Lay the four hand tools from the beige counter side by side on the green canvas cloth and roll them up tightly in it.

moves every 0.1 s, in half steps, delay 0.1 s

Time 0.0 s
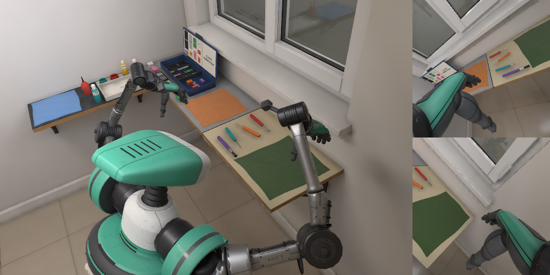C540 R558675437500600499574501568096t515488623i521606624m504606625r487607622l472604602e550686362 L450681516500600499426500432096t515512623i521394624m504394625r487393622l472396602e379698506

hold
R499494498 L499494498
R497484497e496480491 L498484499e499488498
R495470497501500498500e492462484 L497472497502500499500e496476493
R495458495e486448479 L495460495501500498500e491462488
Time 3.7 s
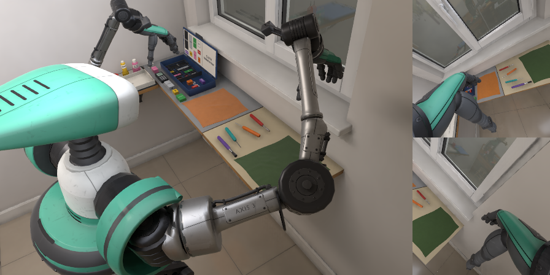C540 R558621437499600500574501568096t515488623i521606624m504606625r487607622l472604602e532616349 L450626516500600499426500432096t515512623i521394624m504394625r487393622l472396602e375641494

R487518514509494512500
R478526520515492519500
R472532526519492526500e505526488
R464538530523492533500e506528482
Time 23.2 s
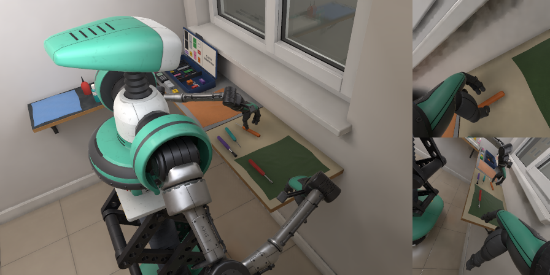C540 R547710411500600500480500598096t515488623i523606624m506606625r490540566l479539560e492675336 L527725534500600500426500432035t515478624i524428625m507428626r490459566l479461559e426682541

hold
hold
L502520499i500501500m500501499
L502538499500502500500t500497500i500503500m500503499
L502544499t501497500i500502500
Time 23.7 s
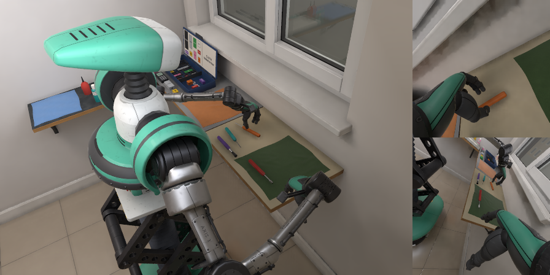C540 R547709411500600500480500598096t515488623i523606624m506606625r490540566l479539560e492675336 L527727535500600500426500432035t515478624i524428625m506428625r490459566l479461559e425682540

L502536501500502500500t501491499i500504499m500504499r500500498l500499498
L502520499t500499500i500501500m500500501r500501500l501500500
Lt500495499i500504500m500502500r500500499l501500500
L500500500t500503501i500499501m500499501r500500501l500500501
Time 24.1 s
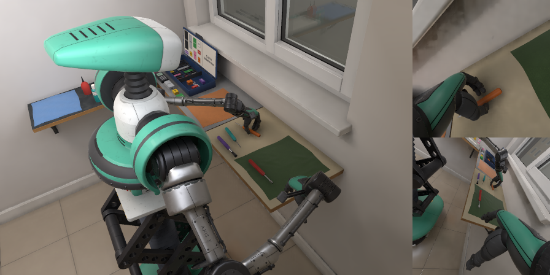C540 R547710411500600500480500598096t515488623i523606624m506606625r490540566l479539560e492675336 L528734535500600500425500433026t515473624i524432625m507431625r490460566l479461559e425683539

Lt500500501i500502500m500502500
Lt500498501i500504500m500505500
Lt500498500i500502500m500501500
Lt500491498i500505499m500504499r500500498l501500499
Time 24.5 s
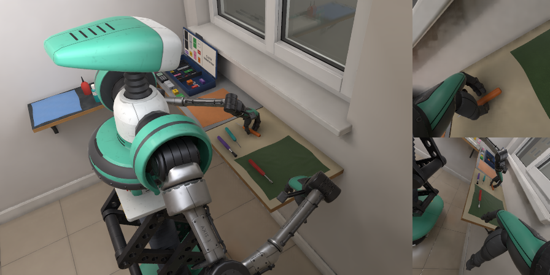C540 R547710411500600500480500598096t515488623i523606624m506606625r490540566l479539560e492675336 L527734535500600500425500433022t515472625i524435626m506435625r490460566l478461559e425683539

Lt501488496i499506498m500505498r500500497l501500497
Lt501485496i499508498m499507498r500500497
Lt501488496i499507498m499506498r500500497l501500497
Li499507498r500500497
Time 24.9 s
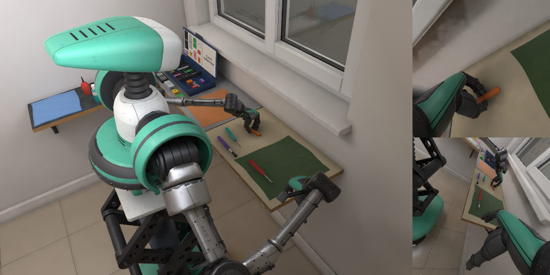C540 R547710411500600500480500598096t515488623i523606624m506606625r490540566l479539560e492675336 L528734535500600500425500433012t515465623i523438625m506438624r490460563l479461557e425683539

Lt501488496i499508498m500506498r500500497l501499498
Lr500500497l500500498
Ll500500498
Lt501487496m500506498r500499497l500500498
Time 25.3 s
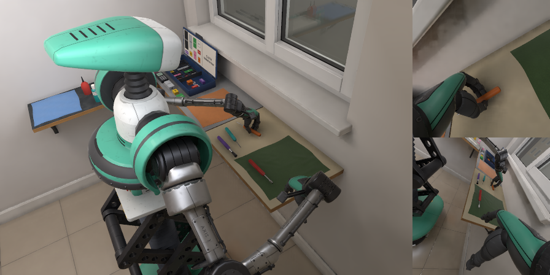C540 R547710411500600500480500598096t515488623i523606624m506606625r490540566l479539560e492675336 L528734535500600500425500433012t515465623i523439625m506438624r490460560l479460554e425683539

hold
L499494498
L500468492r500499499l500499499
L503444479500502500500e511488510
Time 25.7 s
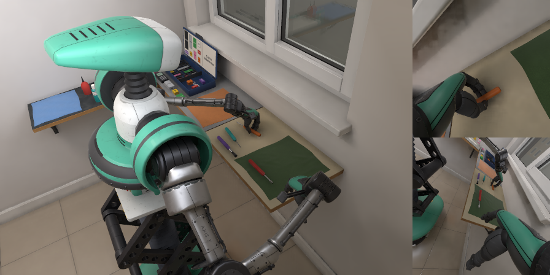C540 R547710411500600500480500598096t515488623i523606624m506606625r490540566l479539560e492675336 L527734535500600500425500433012t515465623i523439625m506438625r490459557l479460552e425683539

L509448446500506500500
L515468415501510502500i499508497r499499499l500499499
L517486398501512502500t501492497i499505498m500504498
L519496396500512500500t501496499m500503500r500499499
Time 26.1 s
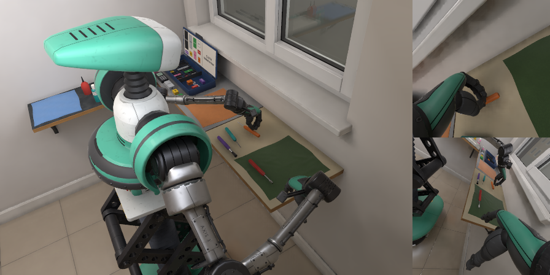C540 R547710411500600500480500598096t515488623i523606624m506606625r490540566l479539560e492675336 L530724522500600500422500437000t516455620i523445623m506444623r490458556l478459551e431685536

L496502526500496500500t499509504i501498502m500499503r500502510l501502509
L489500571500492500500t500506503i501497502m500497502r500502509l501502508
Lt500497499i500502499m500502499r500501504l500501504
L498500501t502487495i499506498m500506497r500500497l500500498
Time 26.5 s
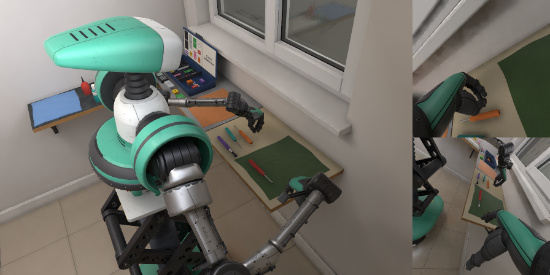C540 R547709411500600500480500598096t515488623i523606624m506606625r490540566l479539560e492675336 L530724522500600500422500437002t515460623i523443625m506443624r490460564l479461558e430684537

Lt501488496i499506498r500500497
L494500502500504500500t501493498i499504499
L476502510500516500500t500502500i500498500m500497500r500500501l501500501
L459504517500526500500t500509502i501496501m500495502r500500502e445472537
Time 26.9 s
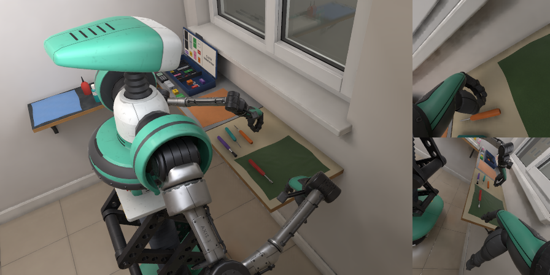C540 R548710410500600500480500598096t515488623i523606624m506606625r490540566l479539560e492675336 L529724522500600500421500439000t516454621i523445624m506446623r490460561l479461556e427683538

L453504518500530500500t499519503i501488501m500487502r500501503l500500503
L458502515500526500500t499522503i501485501m500484502r500500502
L477502508r500500502
L494500502500504500500l500500501
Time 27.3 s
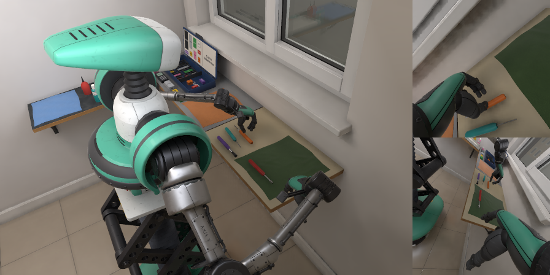C540 R547709411501600500480500598096t515488623i523606624m506606625r490540566l479539560e492675336 L520725526500600500411500455028t515474624i524431625m506431625r490460564l479461558e417678545

L500500500r500500501
hold
L500506500t500499500
L501524496500502500500t500499500
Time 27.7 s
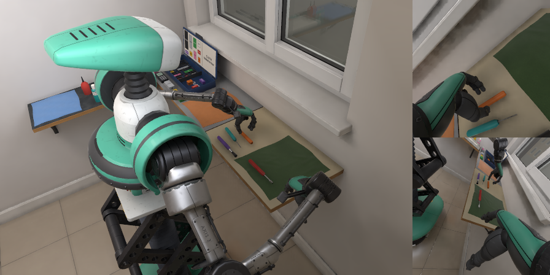C540 R547710411500600500480500598096t515488623i523606624m506606625r490540566l479539560e492675336 L520725526500600500410500456036t515479625i524428625m506428625r490460566l478461559e417678545

L502540491t500497500i500503500m500503500
L502542493t501495499i499502500m500502499
L501534498t500499500i499500500m500501500
L500518500t500497500i500501500m500501500
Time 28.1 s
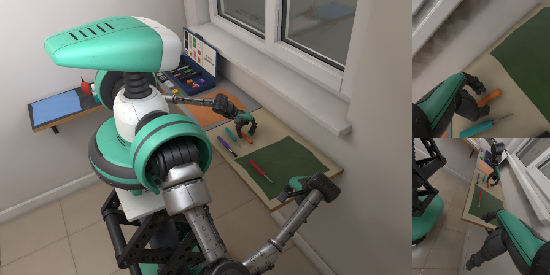C540 R547710411500600500480500598096t515488623i523606624m506606625r490540566l479539560e492675336 L520732525500600500410500456031t515476624i524430625m506430625r490460566l478461559e417680543

Lt500493498i500504499m500504499r500499499l501500499
Lt500499500i500503500m500502500r500500501l501500500
Lt500497500i500504500m500504500r500500501
Lt500499501m500503501l500500501
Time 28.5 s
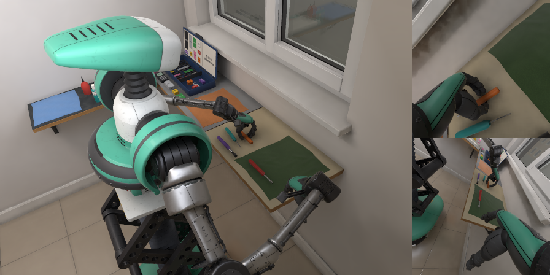C540 R547710411500600500480500598096t515488623i523606624m506606625r490540566l479539560e492675336 L520735525500600500410500456024t515472624i523433625m506432625r490460566l479461559e417680542

Lt500500501i500501500m500501500
Lt500494499i500502500m500503499r500500499l500500499
Lt501487497i499506499m500506498r500500497l500500497
Lt501483495i499508498m500508498
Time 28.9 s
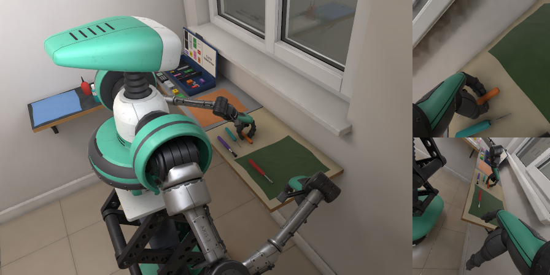C540 R547710411500600500480500598096t515488623i523606624m506606625r490540566l479539560e492675336 L520734525500600500410500456017t515468624i523436625m506436624r490460566l479461559e417680542

Lt501489496r500500497l501500497
Lt500497499i500503499m500502499r500500497
Lt501492498i500505499m499505499r500500497l501499498
Lt501488496i499507498m499507497r500500497l500500498
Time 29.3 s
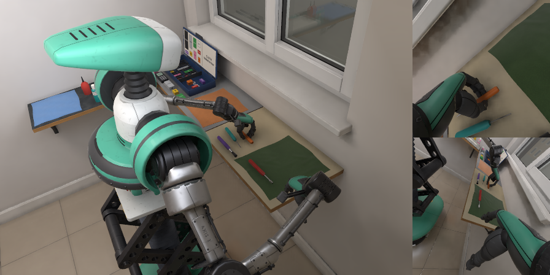C540 R547710411500600500480500598096t515488623i523606624m506606625r490540566l479539560e492675336 L520735525500600500410500456013t515466623i523438625m507438624r490460561l479461555e417680542

Lr500500497l500500498
Lt501486495i499507498l500500498
Lr500499498l500499498
hold
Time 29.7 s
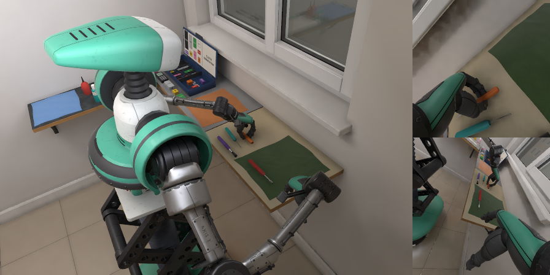C540 R547710411500600500480500598096t515488623i523606624m506606625r490540566l479539560e492675336 L520735525500600500410500456011t515465623i523438625m506439624r490460558l479460553e417680542

L500498500l500499499
L502476493t501487496r499499499l500499499
L506446482
L515444455498500501500
L526462423r500498499
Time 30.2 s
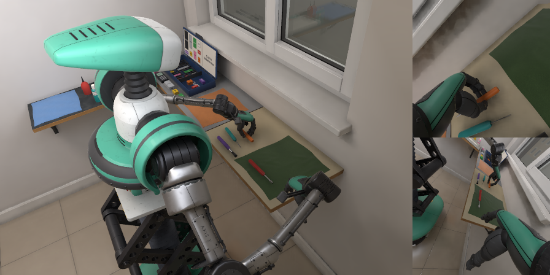C540 R547709411500600500480500598096t515488623i523606624m506606625r490540566l479539560e492675336 L521728522500600500410500456011t515465623i524439625m506439624r490459557l478459551e420681542

L532482401e562532461
L535494396500498500500e568532451
L535500396e568532443
L535498394e566528437
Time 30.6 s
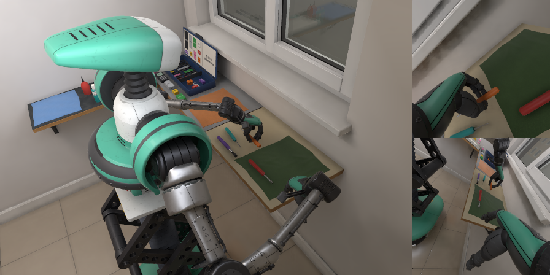C540 R547710411500600500480500598096t515488623i523606624m506606625r490540566l479539560e492675336 L528724502500600500410500456011t515465623i524439625m506439624r490457556l478459551e433688532

L535498394e565522433
L535498394500498500500e565516432
L533508403
L529522414
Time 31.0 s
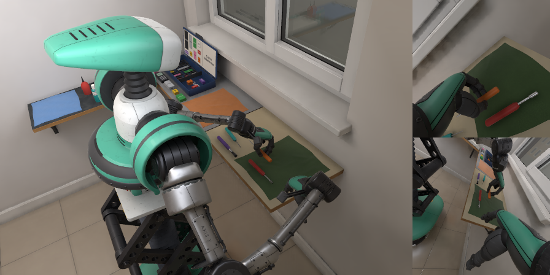C540 R547709411501600500480500598096t515488623i523606624m506606625r490540566l479539560e492675336 L534724482500600500411500455011t515465623i524439625m506439624r490457556l478459551e444691521

L520538441498500499500
L508550469t501488496m500506498
L502542491t500494498i500503499m500503499
L502520499t500501500i500499500m500499500
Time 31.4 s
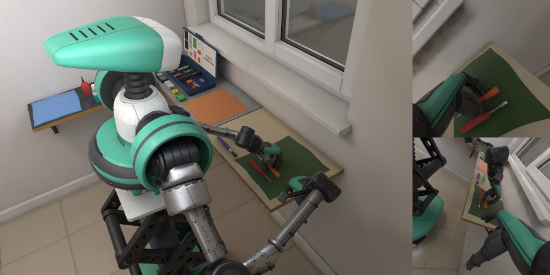C540 R547710411500600500480500598096t515488623i523606624m506606625r490540566l479539560e492675336 L539733468500600499411500455012t515465623i524439625m506439624r490457556l478459551e449693511

hold
L502498501t500501500i500498500m500498500
Lt500502500i500498500m500498500
Lt500502500i500497500m500498500
